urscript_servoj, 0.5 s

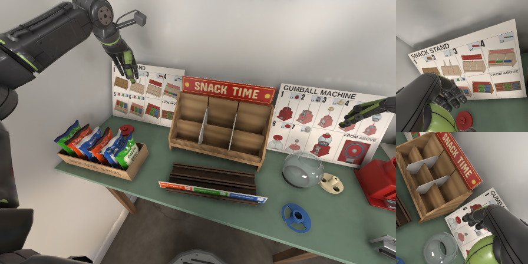R joints 111 85 -77 120 -77 81 -169, 378 -323 337, 0 1 -100, 89 46 0, 96, tips 15 -12 123, 21 106 124, 4 106 125, -13 107 122, -28 104 102. L joints 109 46 -91 70 80 -84 45, 605 335 320, -13 -11 -99, -92 -35 16, 40, tips 15 -19 124, 21 -74 125, 4 -74 125, -12 -75 122, -28 -77 109. Torso joints 461. Base. Head 9 45. Camera 104 12 582, 70 11 -71, 16 -99 0
servoj([1.9329, 1.4919, -1.3427, 2.0911, -1.3460, 1.4173, -2.9420]) # right
rq_move(0) # right
set_thumb([0.015, -0.012, 0.123]) # right
set_index([0.021, 0.106, 0.124]) # right
set_middle([0.004, 0.106, 0.125]) # right
set_ring([-0.013, 0.107, 0.122]) # right
set_little([-0.028, 0.104, 0.102]) # right
servoj([1.8953, 0.8025, -1.5806, 1.2137, 1.4039, -1.4727, 0.7837]) # left
rq_move(149) # left
set_thumb([0.015, -0.019, 0.124]) # left
set_index([0.021, -0.074, 0.125]) # left
set_middle([0.004, -0.074, 0.125]) # left
set_ring([-0.012, -0.075, 0.122]) # left
set_little([-0.028, -0.077, 0.109]) # left
set_torso([0.461])
set_base([0.000, 0.000, 0.0000])
set_head([0.1578, 0.7871])

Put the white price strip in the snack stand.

servoj([1.9327, 1.4909, -1.3428, 2.0901, -1.3466, 1.4172, -2.9421]) # right
servoj([1.8435, 0.9079, -1.6093, 1.7067, 1.3306, -1.4173, 1.0697]) # left
rq_move(148) # left
set_thumb([0.015, -0.020, 0.124]) # left
set_index([0.022, -0.074, 0.125]) # left
set_ring([-0.012, -0.074, 0.122]) # left
set_little([-0.028, -0.076, 0.109]) # left
set_base([0.000, 0.000, 0.0001])
